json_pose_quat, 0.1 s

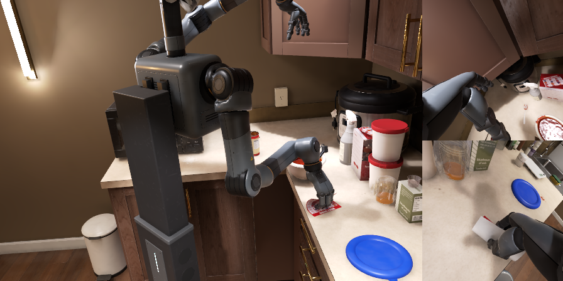R 378 -342 931, 15 28 -95, -29 -90 -31, 0, tips 21 51 119, 25 65 125, 6 65 124, -14 66 121. L 579 -115 1516, 0 0 -100, -100 0 0, 96, tips 17 13 122, 29 -106 123, 6 -107 125, -18 -107 121. Camera -639 -883 1675, 62 68 -38, 71 -70 -10
{"right": {"position": [0.378, -0.342, 0.931], "rotation": [0.154, -0.975, 0.156, -0.050], "gripper": 0.000, "thumb": [0.021, 0.051, 0.119], "index": [0.025, 0.065, 0.125], "middle": [0.006, 0.065, 0.124], "ring": [-0.014, 0.066, 0.121]}, "left": {"position": [0.579, -0.115, 1.516], "rotation": [0.000, -0.707, 0.707, -0.001], "gripper": 0.096, "thumb": [0.017, 0.013, 0.122], "index": [0.029, -0.106, 0.123], "middle": [0.006, -0.107, 0.125], "ring": [-0.018, -0.107, 0.121]}}

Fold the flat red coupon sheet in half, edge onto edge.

{"right": {"position": [0.383, -0.347, 0.928], "rotation": [0.128, -0.963, 0.232, -0.055], "thumb": [0.022, 0.054, 0.117], "index": [0.025, 0.066, 0.125], "middle": [0.006, 0.065, 0.125], "ring": [-0.015, 0.066, 0.121]}, "left": {"position": [0.580, -0.116, 1.515], "rotation": [0.000, -0.707, 0.707, 0.000]}}
